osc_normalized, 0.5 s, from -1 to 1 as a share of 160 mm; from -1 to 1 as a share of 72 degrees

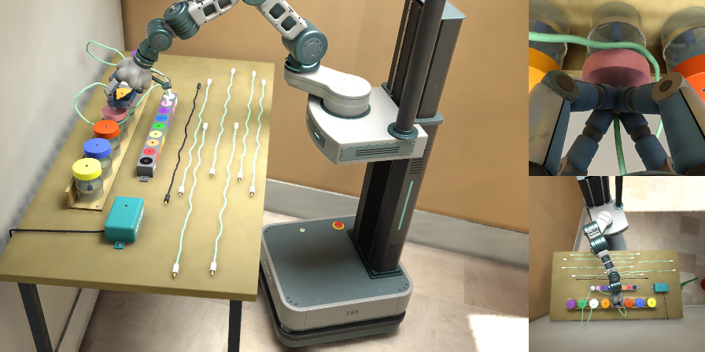R 745 -105 130, 51 -11 -85, 74 55 37, 7, tips 0 -10 153, 6 0 151, 0 15 155, -16 0 156. Base. Camera 729 1456 1049, -22 -76 -61, -97 23 6

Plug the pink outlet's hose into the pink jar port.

[0.001, -0.004, 0.051, 0.000, 0.000, 0.000, 1.00, 0.000, 0.000, 0.000, 0.000, 0.000, 0.000, 0.000, 0.000, 0.000, 0.000, 0.000, 0.000, 0.000, 0.000, 0.000]
